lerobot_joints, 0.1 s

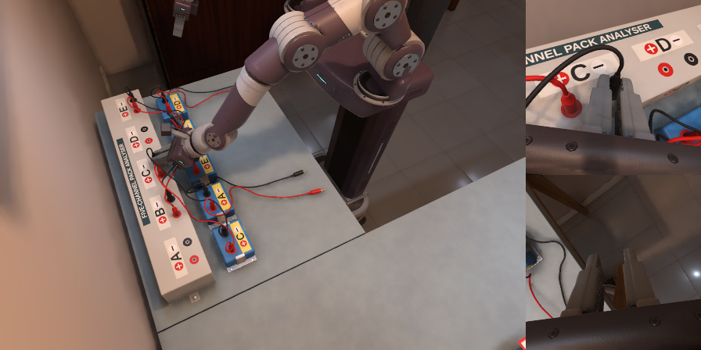R joints 33 22 23 110 -140 -5 -49, 416 -406 158, 31 -14 -94, -41 -91 0, 25. L joints -7 34 64 50 131 29 30, 627 41 108, 69 -45 -57, -54 -84 0, 11. Torso joints 787. Base. Camera 614 655 870, -24 -49 -84, -90 43 0
{"right_j1.pos": 33.2, "right_j2.pos": 22.3, "right_j3.pos": 23.5, "right_j4.pos": 110.5, "right_j5.pos": -139.9, "right_j6.pos": -5.2, "right_j7.pos": -48.5, "right_grip.pos": 26, "left_j1.pos": -6.6, "left_j2.pos": 33.5, "left_j3.pos": 64.1, "left_j4.pos": 50.1, "left_j5.pos": 130.9, "left_j6.pos": 28.8, "left_j7.pos": 29.5, "left_grip.pos": 12, "t1.pos": 786.5, "forward.pos": 0.0, "left.pos": 0.0, "turn_left.pos": 0.0}

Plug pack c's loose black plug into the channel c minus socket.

{"right_j1.pos": 33.2, "right_j2.pos": 22.2, "right_j3.pos": 23.5, "right_j4.pos": 110.5, "right_j5.pos": -139.9, "right_j6.pos": -5.2, "right_j7.pos": -48.6, "right_grip.pos": 26, "left_j1.pos": -6.7, "left_j2.pos": 34.0, "left_j3.pos": 63.4, "left_j4.pos": 50.1, "left_j5.pos": 130.4, "left_j6.pos": 28.2, "left_j7.pos": 30.1, "left_grip.pos": 27, "t1.pos": 786.8, "forward.pos": -0.1, "left.pos": 0.1, "turn_left.pos": 0.0}
